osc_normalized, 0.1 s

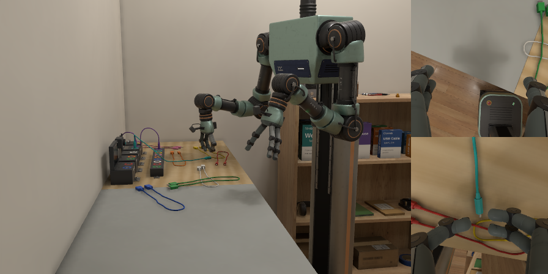R 341 -316 836, -10 1 -100, -2 -100 0, 21, tips 0 -20 130, 12 19 130, -12 19 131. L 416 236 950, 41 0 -91, 0 -100 0, 126, tips 0 75 145, 12 -74 147, -12 -74 147. Base. Camera 1133 1370 1228, -41 -90 -17, -91 42 -1

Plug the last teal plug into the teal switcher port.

[-0.001, -0.001, -0.006, 0.000, 0.000, 0.000, 0.67, 0.000, 0.000, 0.000, 0.000, 0.000, 0.000, 0.000, 0.000, 0.000, 0.000, 0.000, 0.000, 0.000, 0.000, 0.000, -1.00, 0.000, 0.000, 0.000, 0.000, 0.000, 0.000, 0.000, 0.000, 0.000, 0.000, 0.000, 0.000]
